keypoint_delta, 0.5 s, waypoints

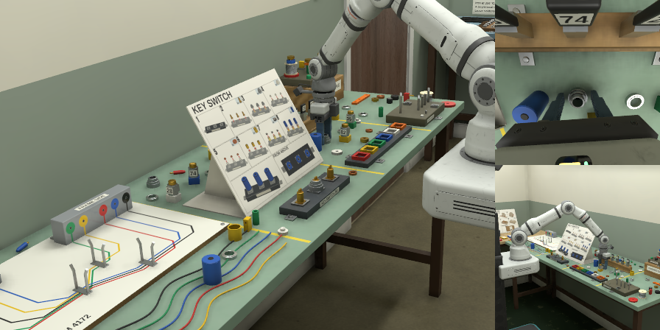R 202 669 1982, 0 100 -1, 46 1 89, 51. Base. Camera 683, -2 35 94, 100 6 0

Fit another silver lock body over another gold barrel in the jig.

R500500500510501519491500481
